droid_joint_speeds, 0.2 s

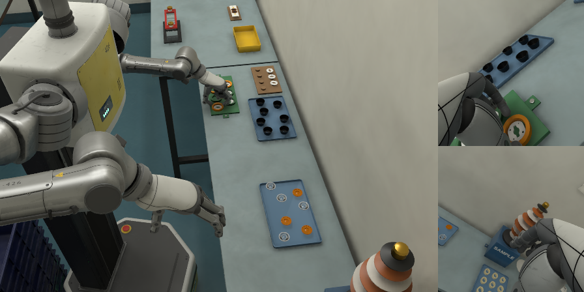R joints 78 122 -72 131 -82 47 -159, 419 -377 1241, 5 1 -100, 98 18 5, 104, tips 9 -10 133, 25 112 135, 7 113 135, -11 113 131. L joints -35 31 7 124 31 -49 8, 325 475 822, 6 -6 -100, -100 -8 -5, 25, tips 15 -22 122, 17 -78 123, 7 -47 80, -11 -44 71. Torso joints 835. Base. Camera 577 -823 1920, -14 69 -71, 99 16 -3

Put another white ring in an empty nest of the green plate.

[0.00, 0.00, 0.00, 0.00, 0.00, 0.00, 0.00, 0.00, 0.000, 0.000, 0.000, 0.000, 0.000, 0.000, 0.000, 0.000, 0.000, 0.000, 0.000, 0.000, -0.01, 0.11, 0.09, 0.16, 0.07, -0.15, 0.11, 0.77, 0.000, 0.000, 0.000, 0.000, 0.000, 0.000, 0.000, 0.000, 0.000, 0.000, 0.000, 0.000, 0.000, 0.000, 0.000, 0.00]
